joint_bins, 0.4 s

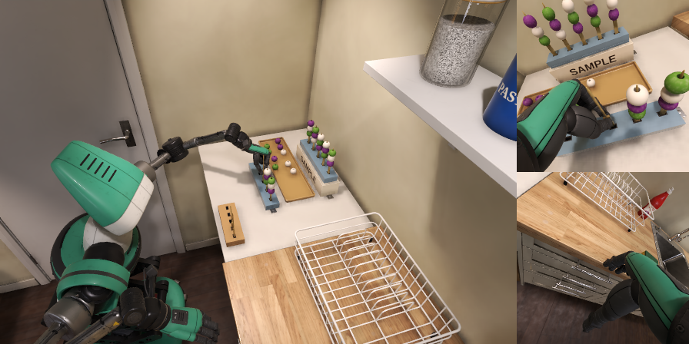R joints 79 118 -25 130 110 -74 26, 401 -356 93, 0 0 -100, 100 0 0, 96, tips 15 -12 123, 21 106 124, 4 106 125, -13 107 122, -28 104 102. L joints 99 60 -52 93 70 -81 52, 657 303 57, 10 -32 -94, -95 -32 0, 0, tips 16 -37 125, 17 -51 125, 6 -45 63, -10 -42 56, -22 -41 52. Torso joints 102. Base. Camera 541 -723 988, 7 74 -67, 100 -9 0

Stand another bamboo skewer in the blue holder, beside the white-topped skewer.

128 128 128 128 128 128 128 255 128 128 128 128 128 128 128 128 128 128 128 128 128 128 128 125 129 128 130 127 131 129 0 128 128 128 128 128 128 128 128 128 128 128 128 128 128 128 128 128 128 128
